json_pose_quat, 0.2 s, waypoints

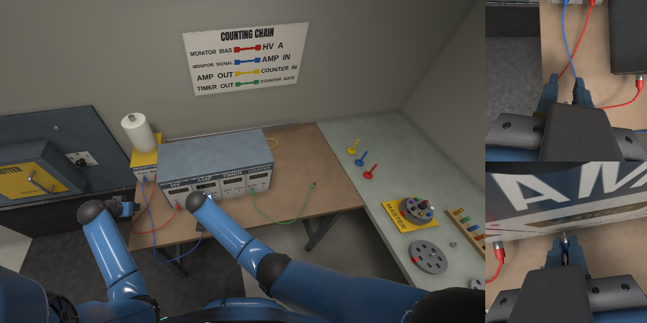R 519 158 62, 46 10 -88, 21 -98 0, 13. L 477 426 105, 50 0 -86, -1 -100 0, 26. Base. Head 0 52. Camera 97 -15 876, 62 1 -79, 0 -100 -1
{"right": {"position": [0.519, 0.158, 0.062], "rotation": [0.026, -0.965, -0.102, -0.241], "gripper": 0.013}, "left": {"position": [0.477, 0.426, 0.105], "rotation": [0.002, 0.965, -0.002, 0.262], "gripper": 0.026}, "base": [0.000, 0.000, 0.000], "head": [-0.001, 0.909]}

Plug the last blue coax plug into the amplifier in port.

{"right": {"position": [0.524, 0.159, 0.061], "rotation": [0.025, -0.965, -0.102, -0.241], "gripper": 0.000}, "left": {"position": [0.478, 0.426, 0.105]}, "head": [0.000, 0.910]}
